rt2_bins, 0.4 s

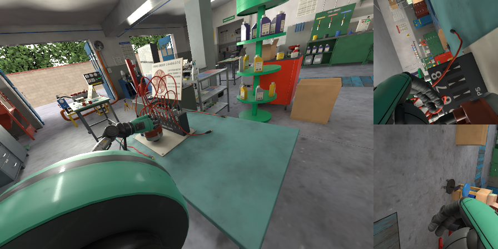R 449 -364 1145, 22 -68 -70, 77 56 -31, 24, tips 15 28 124, 23 66 125, 7 66 125, -10 40 66, -21 39 60. L 255 720 949, 47 81 -34, -87 49 -4, 22, tips 14 -28 125, 24 -65 125, 6 -65 125, -10 -40 66, -21 -39 59. Base. Head 59 22. Camera 149 80 1238, 38 79 -47, 84 -52 -19

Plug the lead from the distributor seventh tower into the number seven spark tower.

0 128 128 128 128 128 128 192 128 128 128 128 128 128 128 128 128 128 128 128 128 128 128 143 95 132 105 57 154 191 129 129 128 127 126 128 128 128 128 128 128 128 128 128 128 128 128 128 128 128
